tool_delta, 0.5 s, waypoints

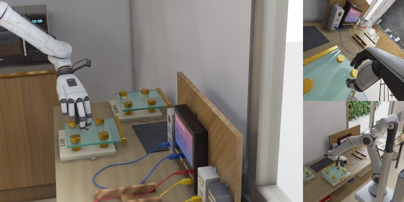R -303 715 1763, -1 100 -1, 45 0 -89, 53, tips 22 29 176, 34 103 177, 9 104 178, -14 57 94, -30 55 85. Base. Camera 829, -1 34 94, 100 3 0

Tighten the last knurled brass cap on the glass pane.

R608409501499501429499t500500500i500500500r500500500l500500500 B500500500
